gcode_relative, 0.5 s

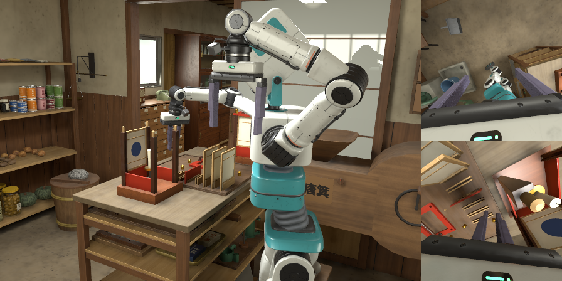R 520 -300 187, 10 -12 -99, 82 58 2, 21. L 180 400 431, 0 0 -100, 87 -50 0, 128. Base. Camera 111 1350 604, 13 -97 -22, -99 -14 3

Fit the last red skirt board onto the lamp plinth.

T1 G91 G1 X-48.3 Y-42.4 Z-45.0 A-1.3 B0.7 C-29.0 S20.7
